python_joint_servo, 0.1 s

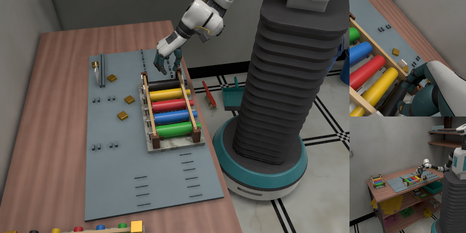R joints -1 31 121 -1 -97 55, 389 -421 958, -2 -4 -100, 65 -76 2, 24, tips 15 25 125, 23 64 126, 6 65 125, -9 40 66, -21 39 60. Torso joints 408. Base. Camera 1183 -110 1621, -64 -23 -73, -34 94 -1
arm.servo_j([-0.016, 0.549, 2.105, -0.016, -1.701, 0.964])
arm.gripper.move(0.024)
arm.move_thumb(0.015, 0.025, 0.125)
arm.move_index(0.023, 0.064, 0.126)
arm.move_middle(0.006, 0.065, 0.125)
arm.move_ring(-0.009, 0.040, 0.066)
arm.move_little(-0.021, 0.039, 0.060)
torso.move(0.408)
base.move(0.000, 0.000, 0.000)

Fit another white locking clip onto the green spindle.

arm.servo_j([0.021, 0.341, 2.125, -0.226, -1.798, 0.961])
arm.gripper.move(0.017)
arm.move_thumb(0.015, 0.030, 0.124)
arm.move_index(0.023, 0.062, 0.125)
arm.move_middle(0.006, 0.062, 0.125)
arm.move_ring(-0.010, 0.040, 0.065)
